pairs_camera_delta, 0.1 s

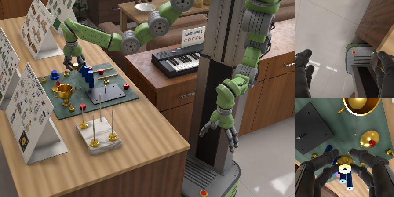R -388 -170 1987, -3 70 72, -100 -4 0, 19, tips 18 -17 147, 18 17 146, -18 19 147, -18 -19 147. L 303 175 1590, -4 81 58, -78 -39 49, 126, tips 18 74 147, 18 -74 147, -18 -74 147, -18 74 147. Base. Camera 1956, 4 -82 -58

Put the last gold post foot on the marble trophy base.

R: position x=+22 y=+16 z=-44 rotation rx=-0.5 ry=-8.8 rz=-6.6 grip=+1 thumb thumb_x=+0 thumb_y=+0 thumb_z=+1 index index_x=+0 index_y=+0 index_z=+1 middle middle_x=+0 middle_y=-12 middle_z=-4 ring ring_x=+0 ring_y=+12 ring_z=-3 | L: position x=+0 y=+0 z=+0 rotation rx=+0.0 ry=-0.1 rz=+0.1
